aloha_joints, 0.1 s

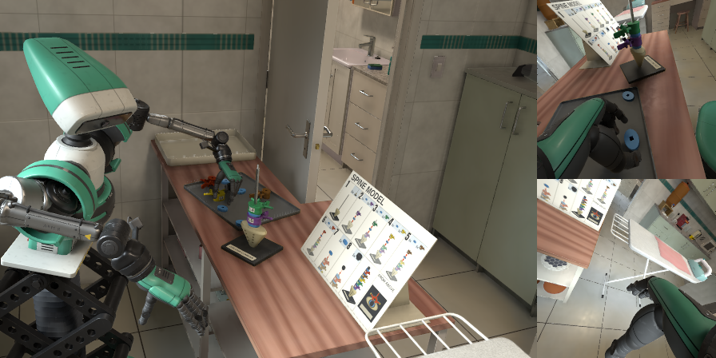R joints 54 133 -49 126 115 -39 2, 370 -456 228, 0 0 -100, 100 0 0, 96, tips 15 -12 123, 21 106 124, 4 106 125, -13 107 122, -28 104 102. L joints 79 88 -89 79 138 -66 -59, 423 456 48, -24 -29 -93, -77 64 0, 35, tips 15 -13 124, 15 -81 126, 6 -44 74, -10 -40 66, -22 -39 60. Torso joints 209. Base. Camera 495 -1348 958, 5 91 -41, 100 -2 7
[1.371, 1.528, -1.545, 1.378, 2.417, -1.157, -1.027, 0.36, 0.015, -0.013, 0.124, 0.015, -0.081, 0.126, 0.006, -0.044, 0.074, -0.010, -0.040, 0.066, -0.022, -0.039, 0.060, 0.949, 2.317, -0.863, 2.206, 2.003, -0.687, 0.034, 1.00, 0.015, -0.012, 0.123, 0.021, 0.106, 0.124, 0.004, 0.106, 0.125, -0.013, 0.107, 0.122, -0.028, 0.104, 0.102, 0.209, 0.000, 0.000, 0.000]

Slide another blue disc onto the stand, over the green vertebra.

[1.369, 1.524, -1.546, 1.376, 2.415, -1.152, -1.027, 0.36, 0.015, -0.012, 0.125, 0.015, -0.081, 0.126, 0.006, -0.044, 0.075, -0.010, -0.040, 0.066, -0.021, -0.039, 0.060, 0.948, 2.317, -0.862, 2.206, 2.002, -0.687, 0.034, 1.00, 0.015, -0.012, 0.123, 0.021, 0.106, 0.124, 0.004, 0.106, 0.125, -0.013, 0.107, 0.122, -0.028, 0.104, 0.102, 0.209, 0.000, 0.000, 0.000]
